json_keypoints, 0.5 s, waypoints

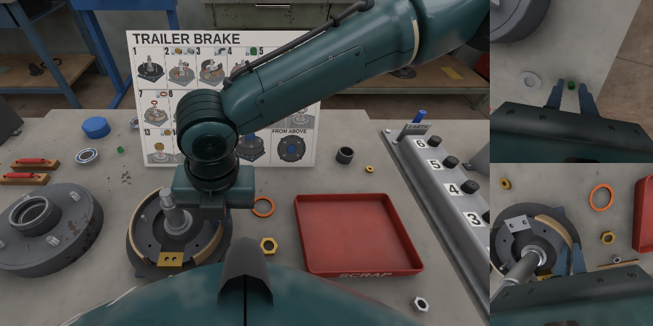R 310 43 79, 1 0 -100, -1 -100 0, 7. L 183 513 21, 1 -1 -100, -100 0 -1, 29. Base. Camera 108 0 452, 66 0 -75, 0 -100 0
{"right": {"points": [308.6, 42.1, 198.9, 310.4, 56.0, 79.0, 310.0, 29.3, 78.9]}, "left": {"points": [182.7, 513.8, 140.6, 159.0, 512.9, 20.5, 207.7, 512.8, 20.8]}, "base": [0.0, 0.0, 0.000]}

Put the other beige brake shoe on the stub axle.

{"right": {"points": [310.9, 42.1, 197.5, 310.5, 52.8, 77.5, 310.5, 32.6, 77.4]}, "left": {"points": [182.9, 513.7, 140.8, 159.3, 512.7, 20.6, 208.0, 512.6, 20.9]}, "base": [-0.1, 0.2, 0.000]}
